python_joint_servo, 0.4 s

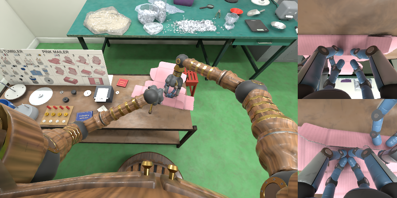R joints 25 64 -97 67 90 -84 -2, 657 -68 23, -36 15 -92, 68 72 -15, 13, tips 0 -16 179, 17 0 179, -1 16 178, -14 1 178. L joints 54 31 -104 115 2 -83 8, 627 33 57, 58 -6 -81, -49 76 -41, 31, tips 0 26 179, 28 -1 179, 0 -25 179, -26 0 179. Torso joints 267. Base. Camera 98 10 856, 52 7 -85, 14 -99 0
right.servo_j([0.431, 1.124, -1.686, 1.172, 1.568, -1.463, -0.038])
right.gripper.move(0.013)
right.move_thumb(0.000, -0.016, 0.179)
right.move_index(0.017, 0.000, 0.179)
right.move_middle(-0.001, 0.016, 0.178)
right.move_ring(-0.014, 0.001, 0.178)
left.servo_j([0.941, 0.543, -1.812, 2.009, 0.041, -1.446, 0.134])
left.gripper.move(0.031)
left.move_thumb(0.000, 0.026, 0.179)
left.move_index(0.028, -0.001, 0.179)
left.move_middle(0.000, -0.025, 0.179)
left.move_ring(-0.026, 0.000, 0.179)
torso.move(0.267)
base.move(0.000, 0.000, 0.000)

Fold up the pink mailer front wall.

right.servo_j([0.421, 1.112, -1.692, 1.149, 1.564, -1.457, -0.047])
right.gripper.move(0.041)
right.move_thumb(0.000, -0.017, 0.179)
right.move_middle(-0.003, 0.044, 0.188)
right.move_ring(-0.057, 0.000, 0.190)
left.servo_j([0.839, 0.551, -1.676, 1.954, 0.179, -1.524, 0.083])
left.gripper.move(0.000)
left.move_thumb(0.000, -0.002, 0.162)
left.move_index(-0.011, 0.000, 0.153)
left.move_middle(0.000, 0.014, 0.152)
left.move_ring(0.014, 0.000, 0.152)
torso.move(0.265)
